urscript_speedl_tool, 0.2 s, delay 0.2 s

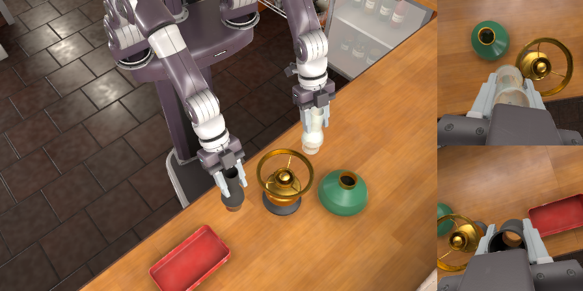R -25 832 452, 26 87 -41, -84 0 -54, 40. L 197 829 628, 13 94 -31, -93 0 -37, 40. Base. Camera 2021, -6 82 57, 100 7 0

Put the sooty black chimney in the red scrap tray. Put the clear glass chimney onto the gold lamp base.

speedl(in_tool([-0.028, 0.200, 0.102, -0.17, 0.00, 0.31]), a=5) # right
rq_move(173) # right
speedl(in_tool([0.068, 0.167, 0.047, -0.10, 0.00, 0.30]), a=5) # left
rq_move(253) # left
set_base([0.000, 0.000, 0.00])
